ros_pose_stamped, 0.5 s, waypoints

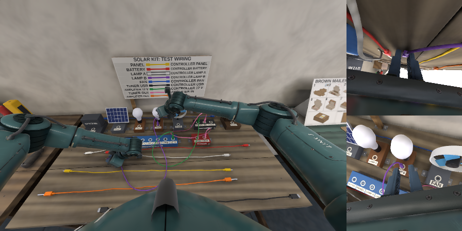R 598 30 151, 55 34 -76, 51 -86 -1, 19. L 421 304 15, 13 76 -64, -99 16 0, 14. Base. Camera 113 -4 569, 75 -3 -67, -5 -100 0
right_pose: {position: {x: 0.5982, y: 0.0302, z: 0.1510}, orientation: {x: -0.906, y: -0.249, z: -0.329, w: 0.097}}
right_gripper: {position: 0.0189}
left_pose: {position: {x: 0.4207, y: 0.3039, z: 0.0154}, orientation: {x: -0.585, y: 0.691, z: 0.274, w: 0.323}}
left_gripper: {position: 0.0143}
base: {forward: 0.0000, left: 0.0000, turn_left: 0.000}

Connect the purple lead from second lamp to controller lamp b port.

right_pose: {position: {x: 0.5981, y: 0.0303, z: 0.1515}, orientation: {x: -0.906, y: -0.249, z: -0.330, w: 0.097}}
left_pose: {position: {x: 0.4177, y: 0.3029, z: 0.0194}, orientation: {x: -0.588, y: 0.691, z: 0.273, w: 0.321}}
left_gripper: {position: 0.0000}
base: {forward: -0.0001, left: -0.0001, turn_left: 0.000}
